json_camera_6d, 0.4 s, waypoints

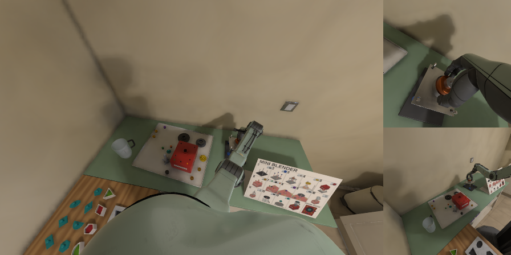R 366 101 979, -8 76 64, 32 -59 74, 64, tips 19 14 148, 30 98 150, 8 98 150, -13 48 80. Base. Head -29 49. Camera 953, 0 -65 -76
{"arm": {"position": [0.366, 0.101, 0.979], "rotation": [-0.944, -0.266, 0.194, 0.319, -0.590, 0.742], "gripper": 0.064, "thumb": [0.019, 0.014, 0.148], "index": [0.030, 0.098, 0.150], "middle": [0.008, 0.098, 0.150], "ring": [-0.013, 0.048, 0.080]}, "base": [0.000, 0.000, 0.000], "head": [-0.499, 0.861]}

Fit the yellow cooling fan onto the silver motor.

{"arm": {"position": [0.368, 0.103, 0.982], "rotation": [-0.943, -0.287, 0.169, 0.313, -0.589, 0.745], "gripper": 0.064, "thumb": [0.020, 0.014, 0.148], "index": [0.030, 0.098, 0.150], "middle": [0.008, 0.098, 0.150], "ring": [-0.013, 0.049, 0.079]}, "base": [0.000, 0.000, 0.000], "head": [-0.499, 0.861]}
